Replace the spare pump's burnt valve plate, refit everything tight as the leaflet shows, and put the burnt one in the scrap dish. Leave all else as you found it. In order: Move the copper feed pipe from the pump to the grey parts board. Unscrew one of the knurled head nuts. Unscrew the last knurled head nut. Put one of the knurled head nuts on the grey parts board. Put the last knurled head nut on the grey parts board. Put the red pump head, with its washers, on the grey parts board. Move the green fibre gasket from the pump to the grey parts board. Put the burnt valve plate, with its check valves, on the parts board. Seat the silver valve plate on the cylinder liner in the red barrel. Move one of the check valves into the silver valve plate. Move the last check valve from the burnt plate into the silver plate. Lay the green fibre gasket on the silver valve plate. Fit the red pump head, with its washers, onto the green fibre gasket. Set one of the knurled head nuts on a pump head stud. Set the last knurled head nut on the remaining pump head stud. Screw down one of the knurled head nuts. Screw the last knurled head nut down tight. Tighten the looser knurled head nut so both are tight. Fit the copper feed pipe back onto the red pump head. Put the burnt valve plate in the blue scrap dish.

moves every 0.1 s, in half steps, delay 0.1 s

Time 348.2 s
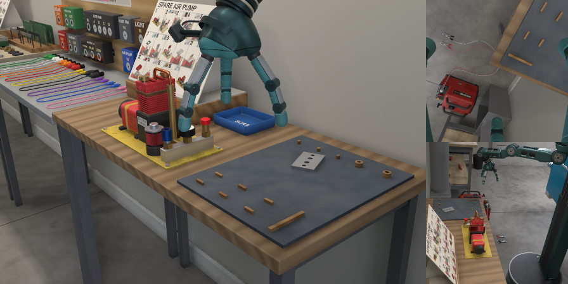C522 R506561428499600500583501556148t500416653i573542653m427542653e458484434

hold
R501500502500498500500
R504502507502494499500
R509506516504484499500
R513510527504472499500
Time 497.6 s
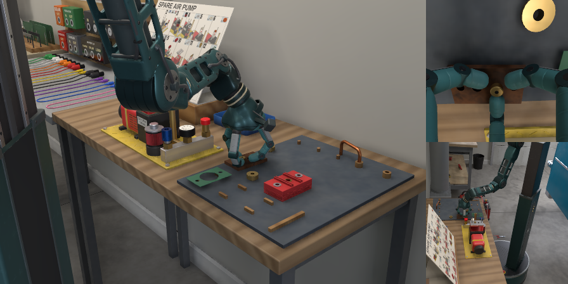C522 R515618502500600500400500491020t500481636i515509636m484509636e473552440

Ri496498500
Rt500504501i496498501
Rt500504501i496498501
Rt500504500i496498500
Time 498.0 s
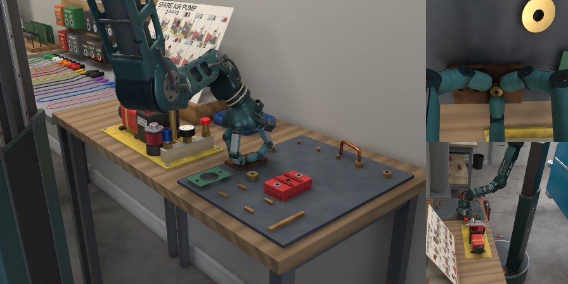C522 R515618502500600500400500491015t500486636i510506636m482510636e473552440

Rt500504500i496498500
Rt500504500i501500500
Rt500500499i499499499m502499499
Rt500501498i496498497m505497497
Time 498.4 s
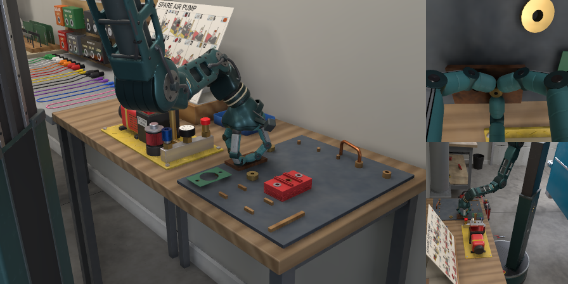C522 R515618502500600500400500491011t500490636i509505636m481511636e473552440

hold
Rt500500499i497499499m503498499
Ri498499499
hold
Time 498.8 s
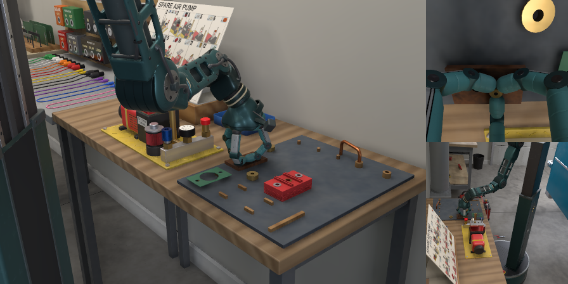C522 R515618502500600500400500491010t500489635i508504636m482510636e473552440

Rt500501500
hold
R500496500
R500492500
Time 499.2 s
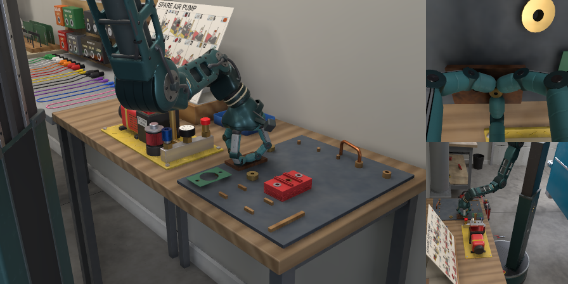C522 R515618502500600500400500491010t500489636i508504636m482510636e473552440

R500492500
R500490500
R500484500
R500478500m503498498
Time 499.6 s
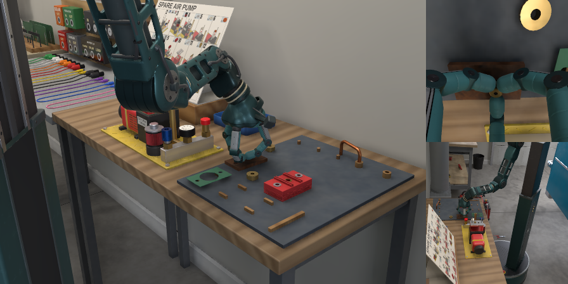C522 R515615502500600500400500491010t500489636i508504636m482510636e473552440

R499476498
R500476500
R500486500
hold
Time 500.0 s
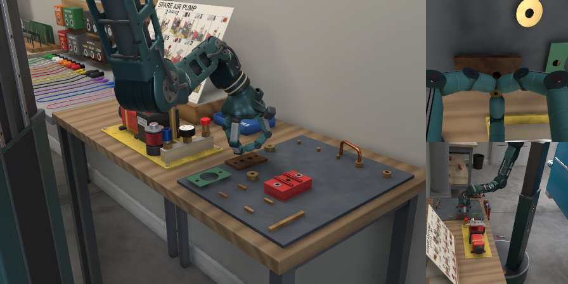C522 R515611502500600500400500491010t500489636i508504636m482510636e473552440

hold
R480466515
R456432533500498500500
R447420540
